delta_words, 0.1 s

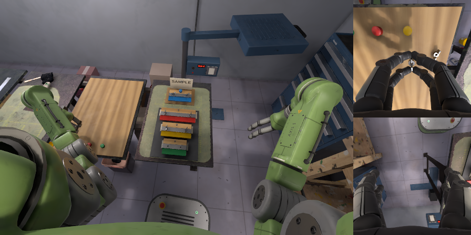R 375 574 273, 0 100 0, -99 0 17, 126, tips 18 -74 147, 18 74 147, -18 74 147, -18 -74 147. L -522 715 377, 0 100 0, -99 0 13, 0, tips 18 4 146, 18 -8 147, -18 -8 146, -18 8 146. Base. Camera 779, 0 85 53, 100 0 0

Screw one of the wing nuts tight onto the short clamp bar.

R right 0 tipaway 0 L right 39 up 24 away 3 ccw 10t500492496i500512494m500511495r500489495 B500500500
